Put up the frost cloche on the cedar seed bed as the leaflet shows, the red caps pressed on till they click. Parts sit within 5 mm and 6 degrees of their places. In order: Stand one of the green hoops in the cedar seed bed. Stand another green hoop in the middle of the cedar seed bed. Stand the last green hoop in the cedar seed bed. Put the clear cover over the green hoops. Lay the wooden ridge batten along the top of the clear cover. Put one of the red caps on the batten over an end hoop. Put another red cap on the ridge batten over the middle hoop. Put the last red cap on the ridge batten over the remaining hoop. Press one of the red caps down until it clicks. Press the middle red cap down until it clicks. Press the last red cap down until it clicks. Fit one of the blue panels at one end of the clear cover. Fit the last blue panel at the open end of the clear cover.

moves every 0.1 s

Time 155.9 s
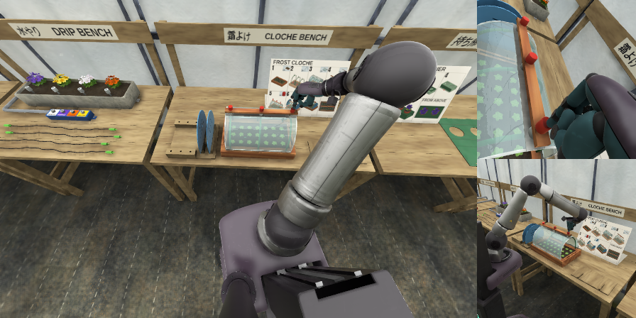C559 R563634396482598512418478553000t521544580i517548625m506544574r490540567l478538560e561544313

R500491500
R500484499i500501500
R500481499
R500486498i500499500
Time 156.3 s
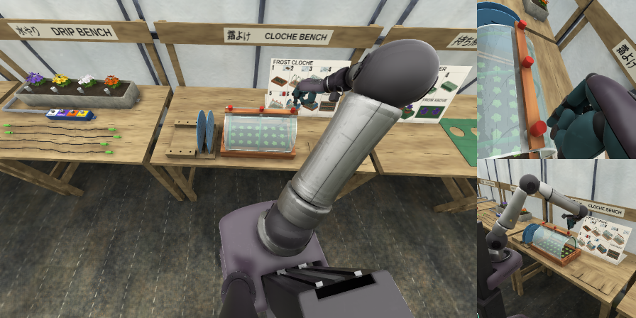C560 R563630395482598511418479553000t521544580i517549624m506544574r490540567l478538560e560543311

Ri500498500
hold
Ri500499500
hold
R500500499
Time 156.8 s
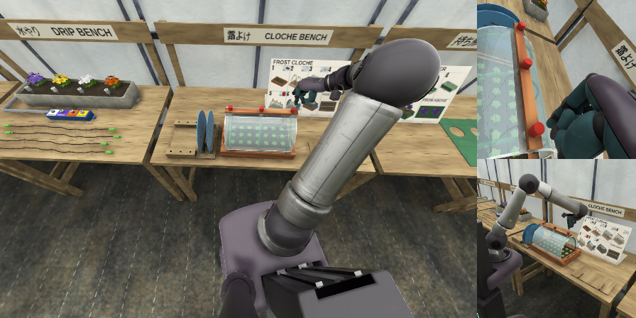C560 R563629395482598511418479553000t521544580i517547624m506544574r490540567l478538560e560543310

R500505498
R501511498
R501513498
R501513498
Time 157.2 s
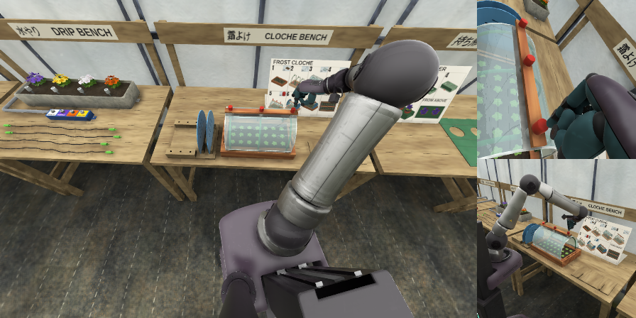C560 R563632395482598511418479553000t521544580i517547624m506544574r490540567l478538560e560543311

R500512499
R499512498
R499512499
R500515498
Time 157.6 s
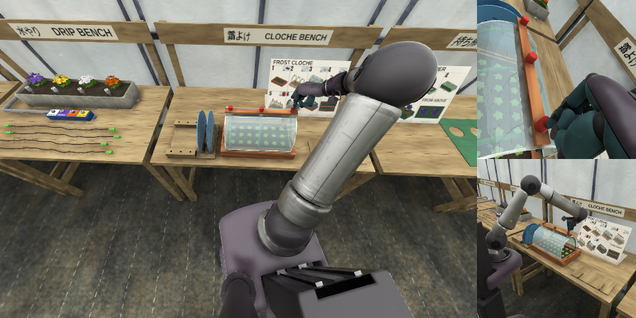C559 R563634396482598512418478552000t521544580i517547624m506544574r490540567l478538560e561544313

R501518499
R501522499
Ri500502501
hold
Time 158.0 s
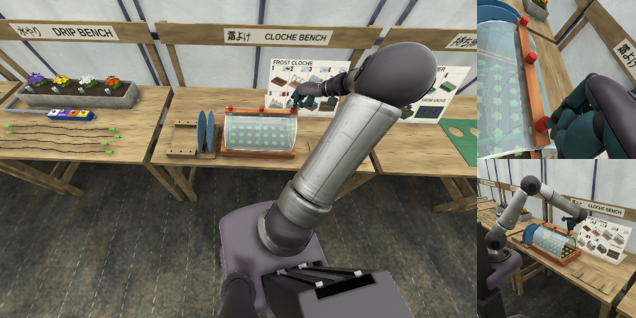C559 R563635396481597513418477552000t521544580i517547624m506544574r490540567l478538560e562545314

R501516498
R501509499i499503501
R501502499e495499501
R501494500
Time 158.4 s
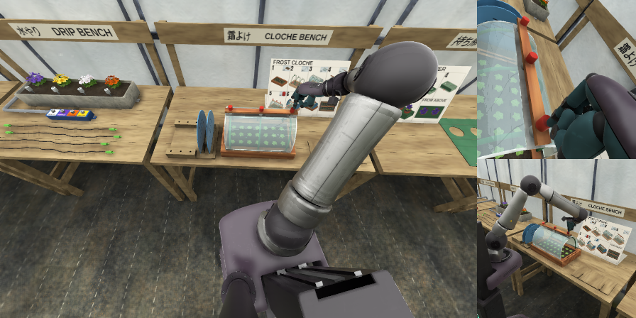C559 R563634395482598512418478553000t521544580i517549625m506544574r490540567l478538560e561544313

R500487500i500501500
R499481500
R500483498i500499500
R500490498i500498500
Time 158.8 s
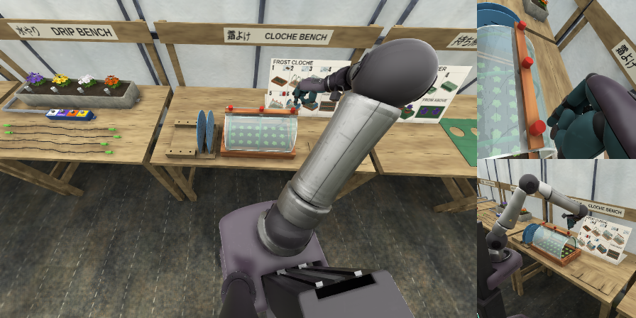C560 R563630395482598511418479553000t521544580i517549625m506544574r490540567l478538560e559543311

hold
Ri500499500
hold
hold
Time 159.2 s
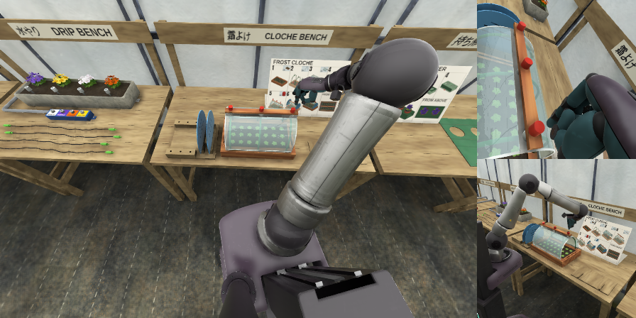C560 R563629395482598511418479553000t521544580i517548625m506544574r490540567l478538560e559543311

R492498499
R483497499
R468494500
R456493501
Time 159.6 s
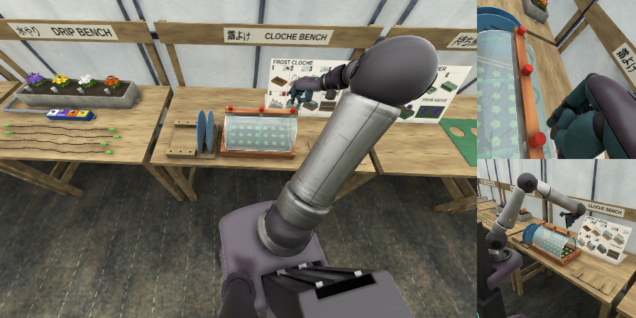C560 R557628395482598511418479553000t521544580i517548625m506544574r490540567l478538560e557541310

R445494501
R440497501
R440501501
R444504501
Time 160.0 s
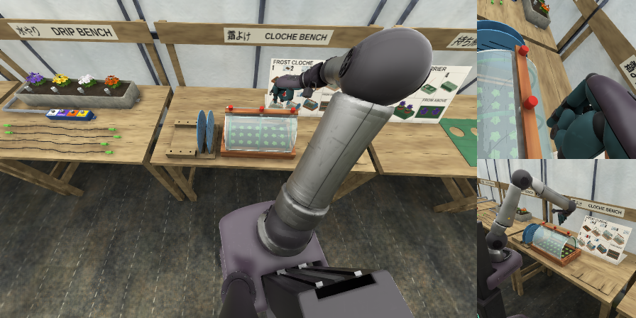C560 R538628396482598511418479553000t521544580i517548625m506544574r490540567l478538560e551538307

R456505501
R468504500
R482502499
hold
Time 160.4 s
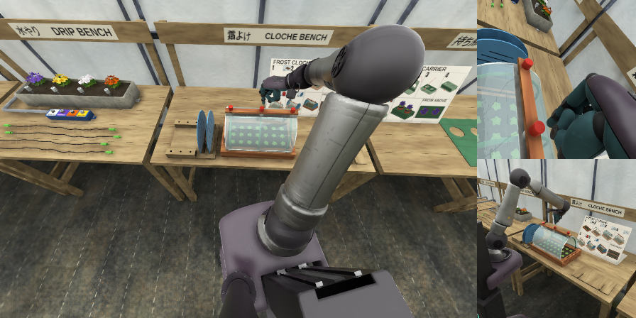C560 R528629397482598511418479553000t521544580i517548625m506544574r490540567l478538560e547537307

R498500499
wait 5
R501500499
hold
hold
R501505499
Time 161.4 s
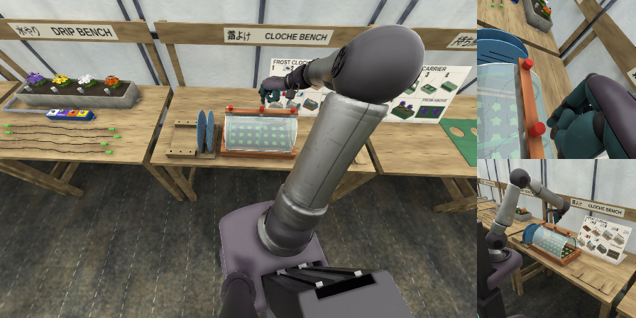C560 R528629397482598511418479553000t521544580i517548625m506544574r490540567l478538560e547537307

R502510498
R502513498
R501513499
R500511499
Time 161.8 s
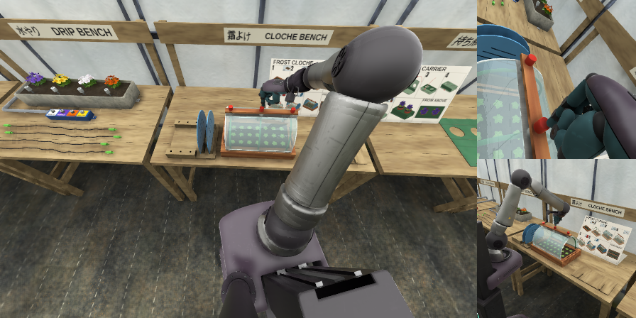C560 R528633397482598511418479553000t521544580i517548625m506544574r490540567l478538560e548538308

R500510499
R500509499
R501512499
R501515499
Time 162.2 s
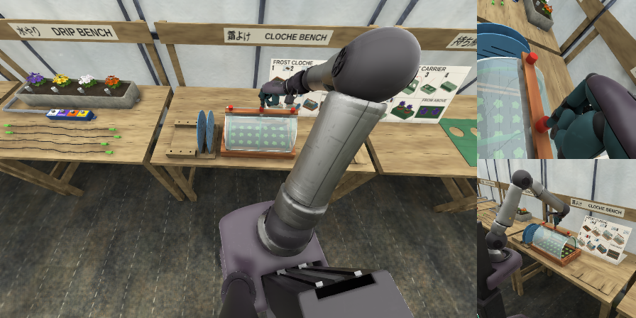C559 R528634397482598512418478553000t521544580i517548625m506544574r490540567l478538560e549539310

R501516499
hold
hold
R500512499
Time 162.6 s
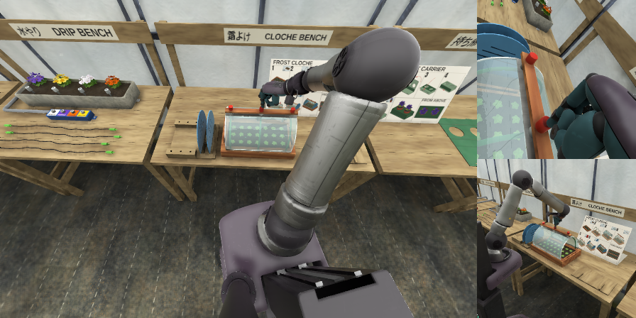C559 R528634398481597512418477552000t521544580i517548625m506544574r490540567l478538560e549539311

R500507499i500499500
R500500499
R501494499
R500486499
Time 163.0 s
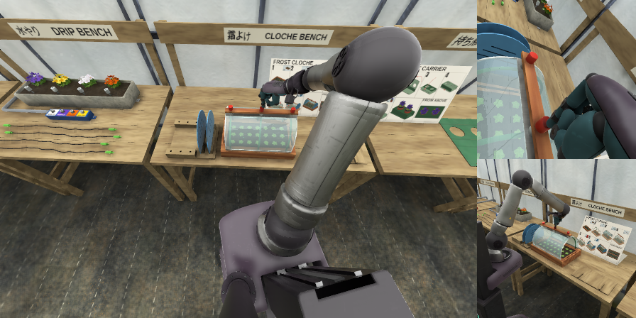C560 R528634397482598511418479553000t521544580i517547624m506544574r490540567l478538560e549539309

R500481498
R500483498
Ri500501500
hold
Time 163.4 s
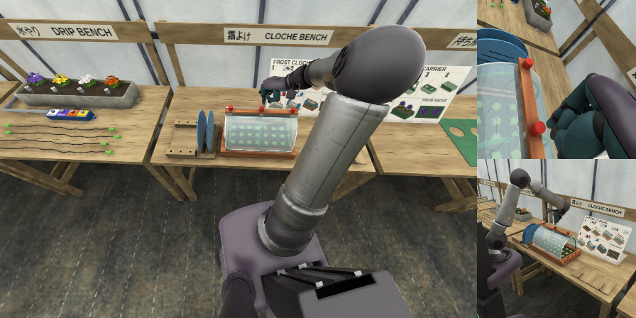C560 R528629397482598511418479553000t521544580i518546624m506544574r490540567l478538560e548537307

hold
R500499499
hold
R496498499
R489497499
R477496500
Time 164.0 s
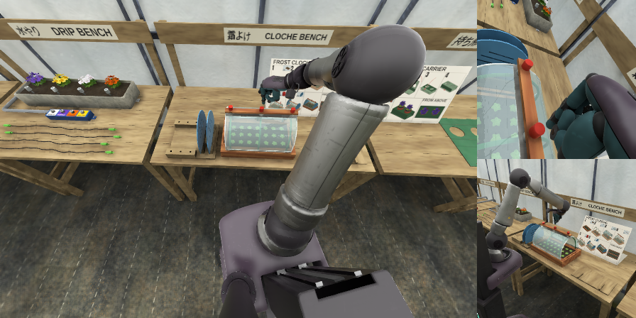C560 R527629397482598511418479553000t521544580i518545624m506544574r490540567l478538560e547537307

R464494501
R451494501
R443495502
R440499501
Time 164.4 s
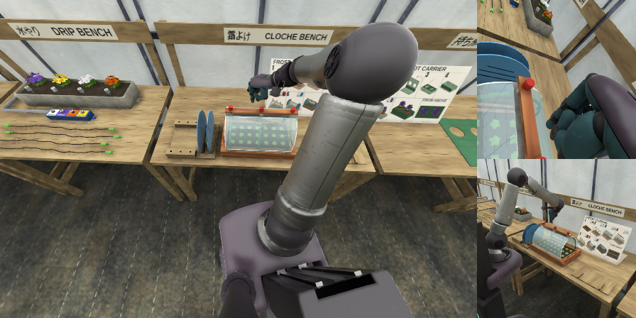C560 R514627397482598511418479553000t521544580i518545624m506544574r490540567l478538560e543536306

R442503501e482500505
R450505501
R461505500
R475503500
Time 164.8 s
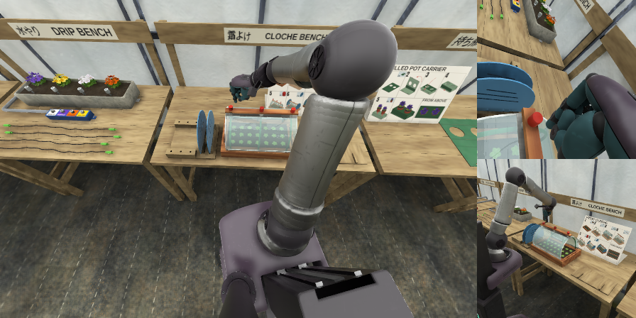C560 R496629398482598511418479553000t521544580i518545624m506544574r490540567l478538560e538536307

hold
hold
hold
hold
R502505499
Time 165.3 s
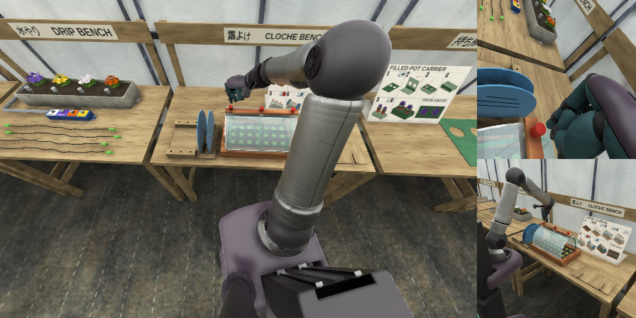C560 R493629398482598511418479553000t521544580i518545624m506544574r490540567l478538560e537536308

R502510500
R502513500
R502512500
R501511499
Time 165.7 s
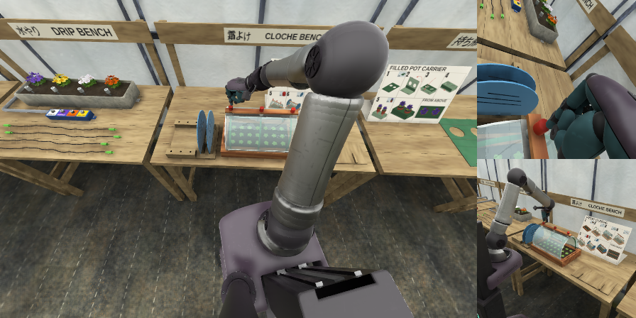C560 R493633398482598511418479553000t521544580i518545624m506544574r490540567l478538560e538537310

R501511498
R501510499
R501510499
R501513499i500501500
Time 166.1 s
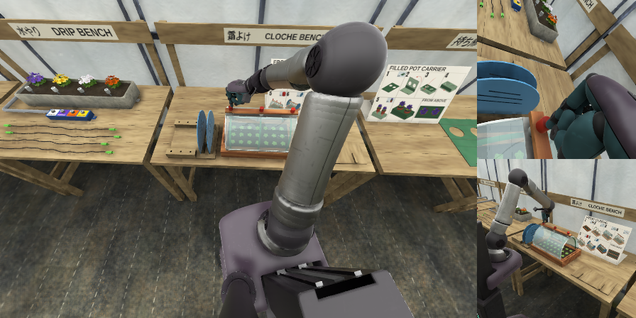C559 R493634399482598512418478553000t521544580i518545623m506544574r490540567l478538560e539538312

R500515499
R501515499
hold
R501510498i499502501
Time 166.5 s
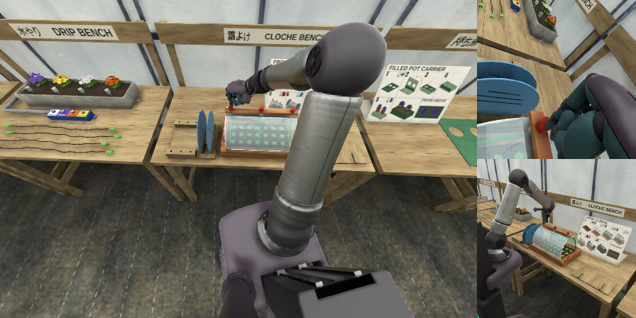C559 R493635399481597512418478553000t521543580i518544623m506544574r490540567l478538560e539538313

R501505498i499503501
R501499499i499503501
R500493499i499505502
R500486499
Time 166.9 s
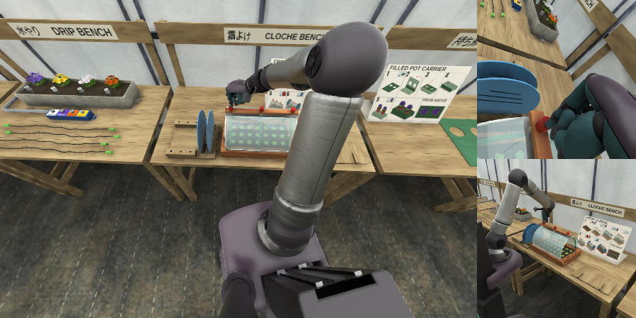C560 R494634398482598511418479553000t521544580i517548625m506544574r490540567l478538560e539538311

R500480499i499505502
R501483498i499500500
Ri500498499
R501496499
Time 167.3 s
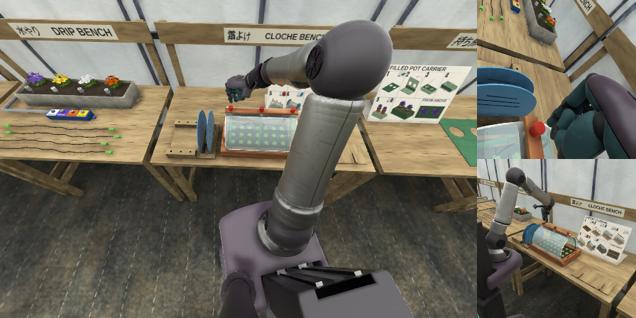C560 R494629398482598511418479553000t521544580i517548625m506544574r490540567l478538560e538536308

hold
Ri500499500
Ri500500501
Rt500500502i500503501m500500501
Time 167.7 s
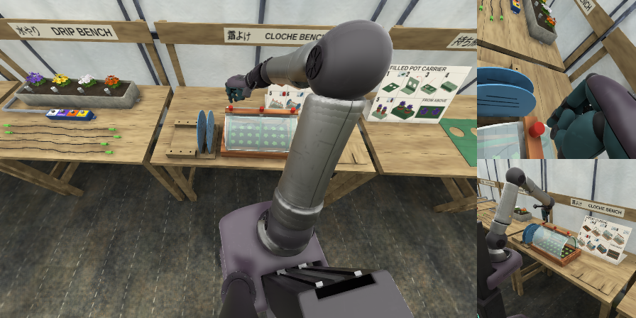C560 R494629398482598511418479553000t521544580i517548625m506544574r490540567l478538560e538536308

Rt499498517i499517504m500500512
Rt497481538i499536504m499510532
Rt495453541i505551500m499539547l501501499
Rt496449527i505542497m500560538
